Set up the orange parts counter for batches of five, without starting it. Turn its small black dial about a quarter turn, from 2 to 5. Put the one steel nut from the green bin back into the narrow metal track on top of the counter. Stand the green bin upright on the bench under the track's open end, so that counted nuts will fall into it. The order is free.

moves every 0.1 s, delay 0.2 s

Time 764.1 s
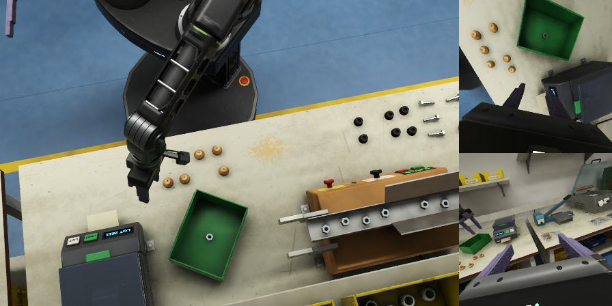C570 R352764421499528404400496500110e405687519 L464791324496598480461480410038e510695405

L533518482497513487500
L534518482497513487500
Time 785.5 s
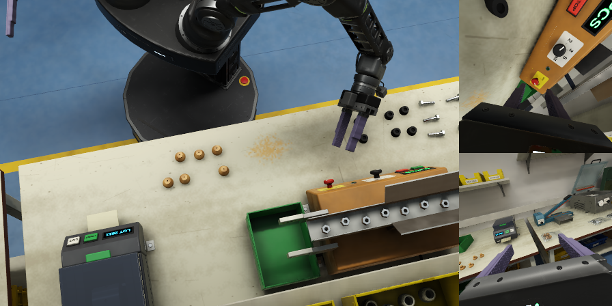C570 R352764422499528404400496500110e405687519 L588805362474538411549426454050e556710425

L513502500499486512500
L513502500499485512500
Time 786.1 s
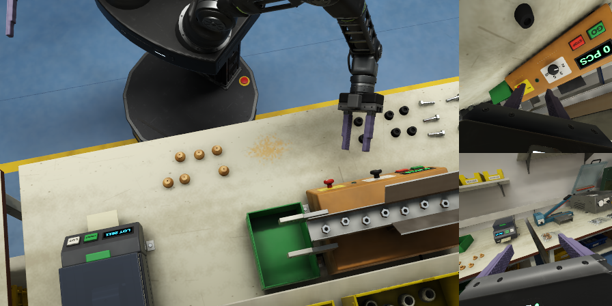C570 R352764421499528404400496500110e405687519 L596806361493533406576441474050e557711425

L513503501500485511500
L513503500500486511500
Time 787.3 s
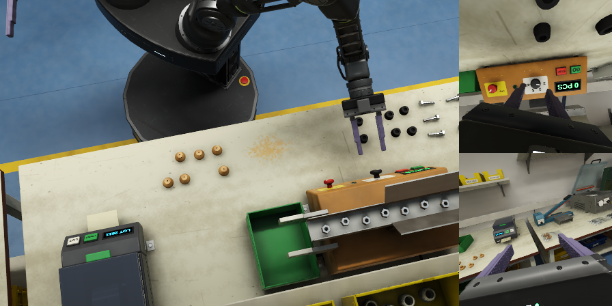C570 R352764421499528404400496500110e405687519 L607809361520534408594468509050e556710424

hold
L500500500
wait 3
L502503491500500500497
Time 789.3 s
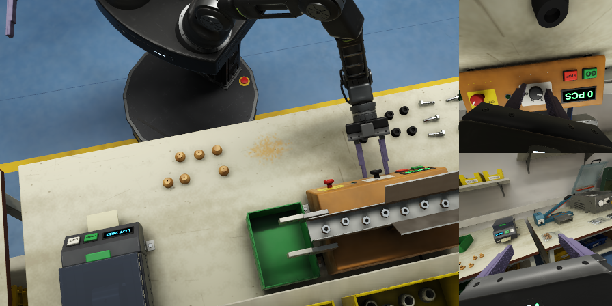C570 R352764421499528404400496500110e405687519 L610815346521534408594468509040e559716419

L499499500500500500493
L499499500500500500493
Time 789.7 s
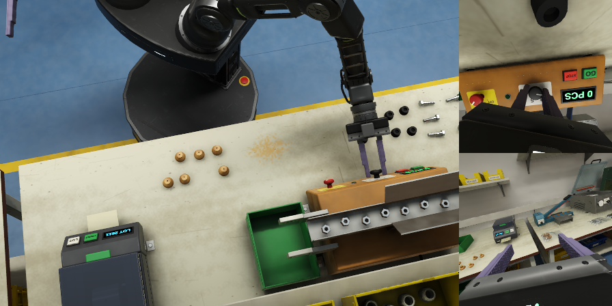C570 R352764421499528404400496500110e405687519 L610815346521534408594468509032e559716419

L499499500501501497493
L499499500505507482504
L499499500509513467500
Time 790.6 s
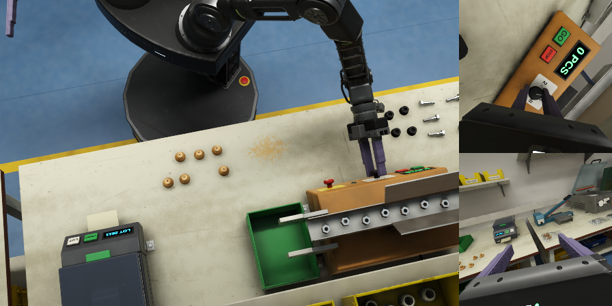C570 R352764421499528404400496500110e405687519 L611815346521534408530408473032e558717416

L498500501511515459500
L498500501511514461500
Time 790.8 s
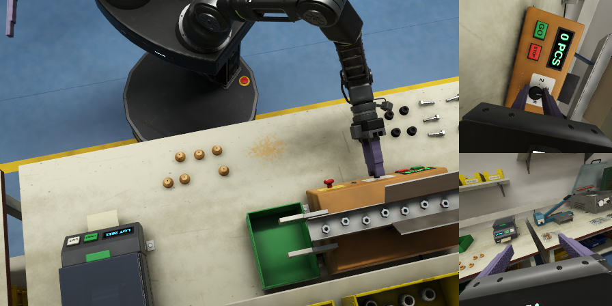C570 R352764421499528404400496500110e405687519 L611815346521534408488408463032e558717415

L498500501507509476500
hold
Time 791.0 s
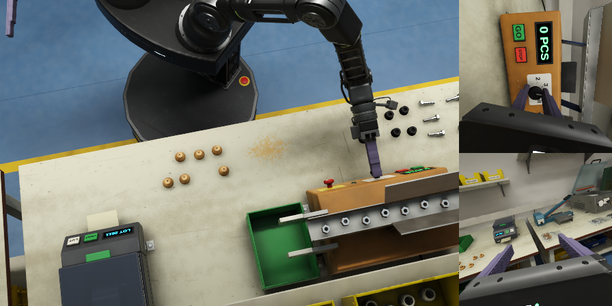C570 R352764421499528404400496500110e405687519 L611815346521533408460417461032e557717414

hold
hold
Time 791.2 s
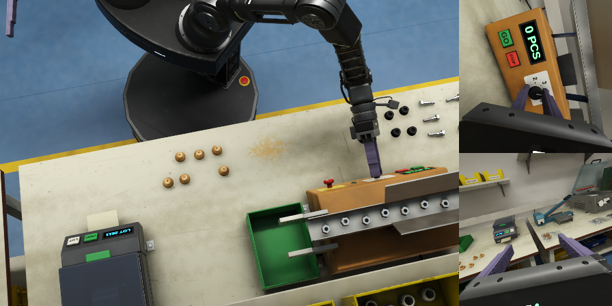C570 R352764421499528404400496500110e405687519 L611815346521533408457419461032e557717414

L498501501501500500515
hold
hold
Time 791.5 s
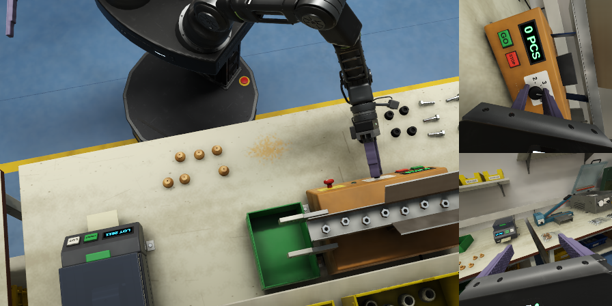C570 R352764421499528404400496500110e405687519 L611815346521533408457419461032e557717414

hold
L499500501
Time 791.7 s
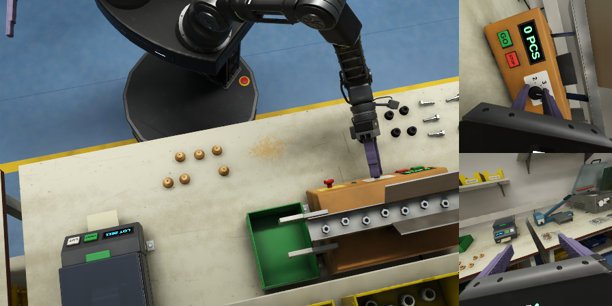C570 R352764421499528404400496500110e405687519 L610815346521534408457419460033e557717414

L500498500500500501500
L499497506
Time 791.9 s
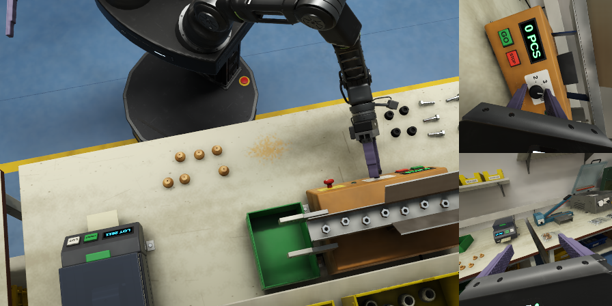C570 R352764421499528404400496500110e405687519 L610815346521534408457419460047e557717414

L496494516
L493487524
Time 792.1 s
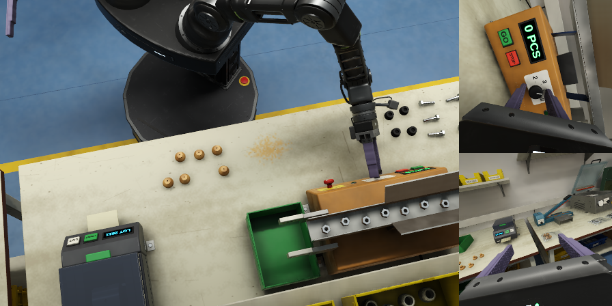C570 R352764421499528404400496500110e405687519 L610815347521534408458419460047e557717414

L491480529
L492473530
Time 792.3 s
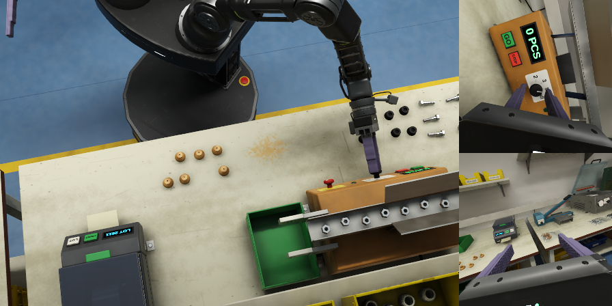C570 R352764421499528404400496500110e405687519 L609811354521534408458419460047e556714416

L493467527
L494467521
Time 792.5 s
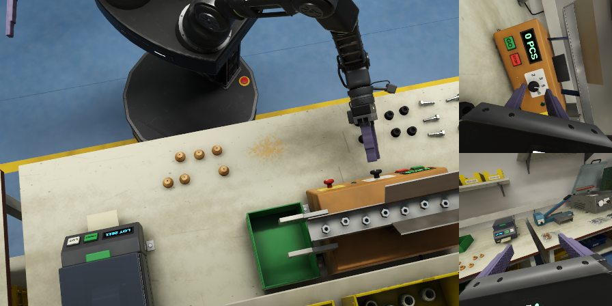C570 R352764421499528404400496500110e405687519 L607805360521534408458419460047e553709419

L495473516
L497482511
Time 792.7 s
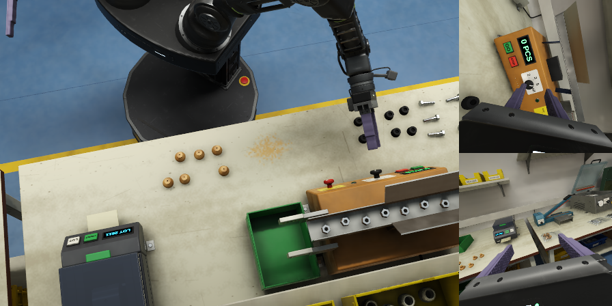C570 R352764422499528404400496500110e405687519 L606799364521534408458419460047e548704422

L498492505
L499498501
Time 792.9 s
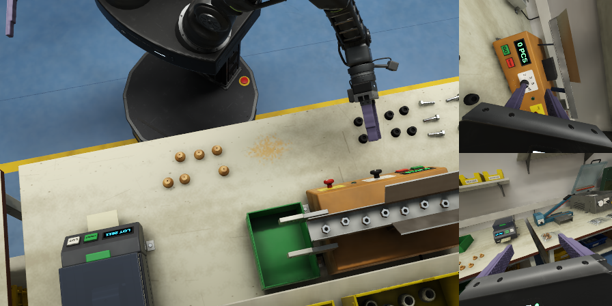C570 R352764422499528404400496500110e405687519 L606795366521534408458419460047e546701424

hold
hold
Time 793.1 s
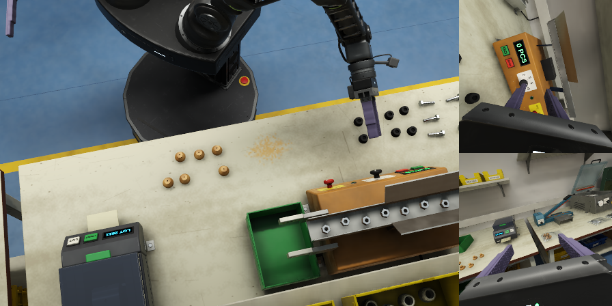C570 R352764421499528404400496500110e405687519 L606795367521534408458419460047e545701424

hold
hold
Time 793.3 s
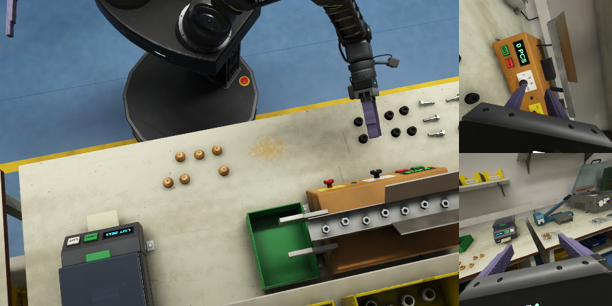C570 R352764421499528404400496500110e405687519 L606795367521534408458419460047e545701424

hold
hold
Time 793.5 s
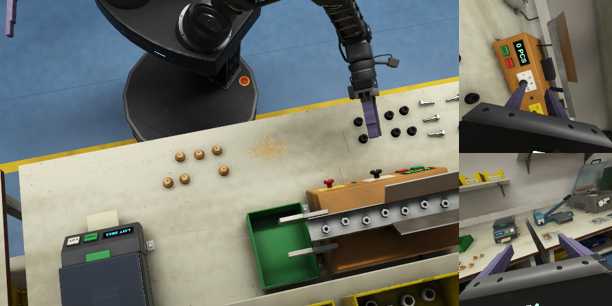C570 R352764421499528404400496500110e405687519 L606795367521534408458419460047e545701424

hold
hold
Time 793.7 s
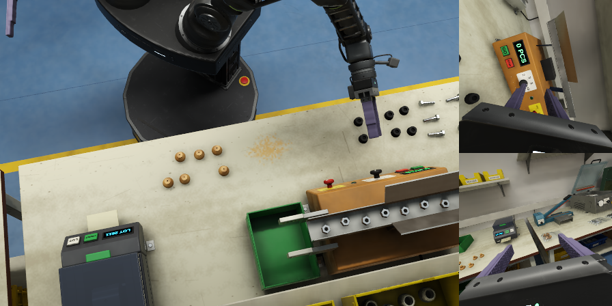C570 R352764421499528404400496500110e405687519 L606795367521534408458419460047e545701424

hold
hold
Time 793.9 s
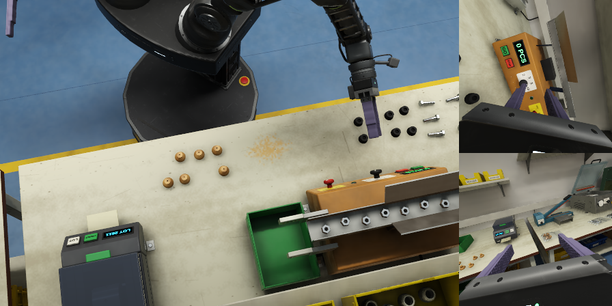C570 R352764421499528404400496500110e405687519 L606795367521534408458419460047e545701424

done
